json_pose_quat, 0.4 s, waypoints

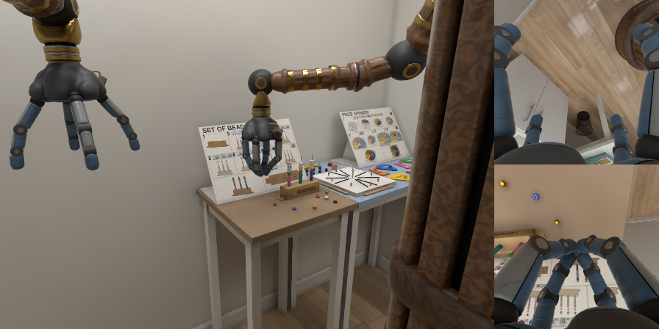R 548 83 939, 0 1 -100, 69 73 1, 8, tips 0 -14 178, 13 -1 178, 0 14 178, -14 0 179. L 419 573 1090, 0 0 -100, 26 -97 0, 195, tips 0 110 179, 110 0 179, 0 -110 179, -110 0 179. Base. Camera -261 470 1225, 89 -37 -28, -39 -92 -2
{"right": {"position": [0.548, 0.083, 0.939], "rotation": [0.001, 0.370, 0.929, 0.003], "gripper": 0.008, "thumb": [0.000, -0.014, 0.178], "index": [0.013, -0.001, 0.178], "middle": [0.000, 0.014, 0.178], "ring": [-0.014, 0.000, 0.179]}, "left": {"position": [0.419, 0.573, 1.090], "rotation": [0.000, 0.991, 0.132, -0.001], "gripper": 0.195, "thumb": [0.000, 0.110, 0.179], "index": [0.110, 0.000, 0.179], "middle": [0.000, -0.110, 0.179], "ring": [-0.110, 0.000, 0.179]}, "base": [0.000, 0.000, 0.000]}

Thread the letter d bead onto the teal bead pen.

{"right": {"position": [0.570, 0.004, 0.979], "rotation": [0.000, 0.488, 0.873, -0.002], "gripper": 0.000, "thumb": [0.000, -0.010, 0.176], "index": [0.007, 0.000, 0.175], "middle": [0.000, 0.007, 0.175], "ring": [-0.007, 0.000, 0.175]}, "left": {"position": [0.419, 0.572, 1.090], "rotation": [0.000, 0.992, 0.129, -0.003]}}
